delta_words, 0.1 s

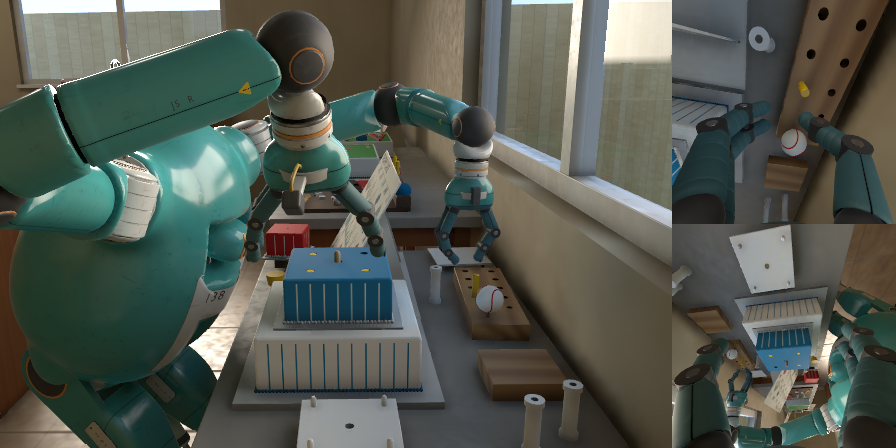R -28 202 668, 4 91 42, -100 0 10, 126, tips 0 -72 145, 12 71 147, -12 71 147. L 236 347 1074, -2 100 -1, 100 2 10, 30, tips 0 24 145, 12 -23 147, -12 -23 147. Base. Camera 474, 0 26 97, 100 2 0

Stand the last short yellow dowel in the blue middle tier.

R right 0 tipaway 0 open 1t500500500i500500500m500500500 L right 22 down 18 away 17 tipright 1t500500500i500500500m500500500
